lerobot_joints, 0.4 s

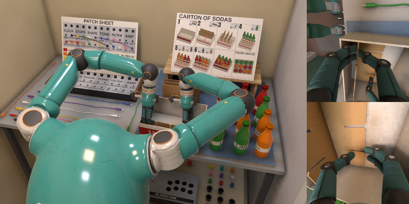R joints 110 73 -84 104 -73 95 -124, 448 -254 53, -28 -10 -96, 96 -5 -28, 25, tips 0 -16 145, 12 22 147, -12 30 147. L joints 131 28 -82 95 -67 84 91, 374 -94 112, -13 1 -99, 99 -3 -13, 0, tips 0 7 144, 12 -7 146, -12 -8 146. Torso joints 391. Base. Camera -503 -353 955, 75 20 -63, 25 -97 -2
{"right_j1.pos": 110.1, "right_j2.pos": 73.4, "right_j3.pos": -83.6, "right_j4.pos": 104.0, "right_j5.pos": -72.7, "right_j6.pos": 94.6, "right_j7.pos": -123.8, "right_grip.pos": 19, "right_thumb_x.pos": 0.0, "right_thumb_y.pos": -15.6, "right_thumb_z.pos": 145.1, "right_index_x.pos": 11.5, "right_index_y.pos": 22.3, "right_index_z.pos": 146.7, "right_middle_x.pos": -11.5, "right_middle_y.pos": 29.8, "right_middle_z.pos": 146.7, "left_j1.pos": 130.7, "left_j2.pos": 28.3, "left_j3.pos": -82.1, "left_j4.pos": 94.9, "left_j5.pos": -66.6, "left_j6.pos": 83.8, "left_j7.pos": 91.0, "left_grip.pos": 0, "left_thumb_x.pos": 0.0, "left_thumb_y.pos": 6.8, "left_thumb_z.pos": 144.5, "left_index_x.pos": 11.5, "left_index_y.pos": -6.9, "left_index_z.pos": 145.9, "left_middle_x.pos": -11.5, "left_middle_y.pos": -7.6, "left_middle_z.pos": 146.0, "t1.pos": 391.4, "forward.pos": 0.0, "left.pos": 0.0, "turn_left.pos": 0.0}

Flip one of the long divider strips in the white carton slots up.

{"right_j1.pos": 110.1, "right_j2.pos": 73.4, "right_j3.pos": -83.6, "right_j4.pos": 104.0, "right_j5.pos": -72.7, "right_j6.pos": 94.6, "right_j7.pos": -123.8, "right_grip.pos": 19, "right_thumb_x.pos": 0.0, "right_thumb_y.pos": -15.5, "right_thumb_z.pos": 145.2, "right_index_x.pos": 11.5, "right_index_y.pos": 22.7, "right_index_z.pos": 146.8, "right_middle_x.pos": -11.5, "right_middle_y.pos": 29.4, "right_middle_z.pos": 146.6, "left_j1.pos": 129.9, "left_j2.pos": 28.2, "left_j3.pos": -81.7, "left_j4.pos": 94.4, "left_j5.pos": -67.7, "left_j6.pos": 82.0, "left_j7.pos": 90.4, "left_grip.pos": 3, "left_thumb_x.pos": 0.0, "left_thumb_y.pos": 11.3, "left_thumb_z.pos": 144.9, "left_index_x.pos": 11.5, "left_index_y.pos": -10.9, "left_index_z.pos": 146.2, "left_middle_x.pos": -11.5, "left_middle_y.pos": -11.7, "left_middle_z.pos": 146.3, "t1.pos": 391.4, "forward.pos": -0.1, "left.pos": 0.0, "turn_left.pos": 0.0}
